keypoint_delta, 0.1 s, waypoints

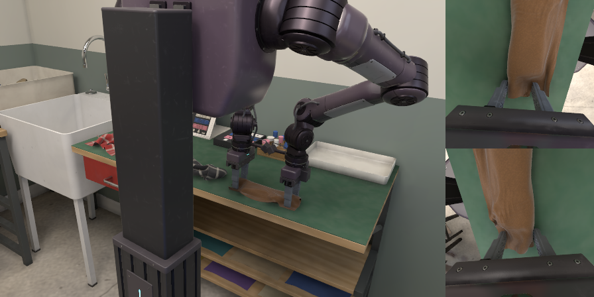R 228 570 984, -1 100 0, 55 0 84, 51. L 71 571 1093, 0 100 -1, -55 -1 -84, 45. Base. Camera 1404, 1 38 92, 100 -2 0

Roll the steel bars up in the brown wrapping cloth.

R498502500506501506501498498 L499501499505501508500499501 B500499500
